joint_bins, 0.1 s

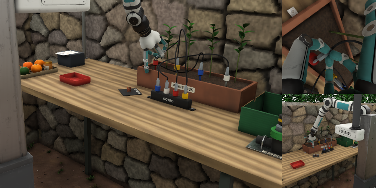R joints -22 71 77 -105 16 -165, 775 213 150, 63 -3 -78, 22 -95 22, 7, tips 0 -11 134, 97 -31 142, 6 7 130, -7 11 133, -97 -32 141. Torso joints 979. Base. Camera -331 -832 476, 65 69 -33, 73 -68 4

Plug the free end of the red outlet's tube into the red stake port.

126 123 134 129 130 130 0 128 128 128 128 128 128 128 128 128 128 128 128 128 128 128 128 128 128 128
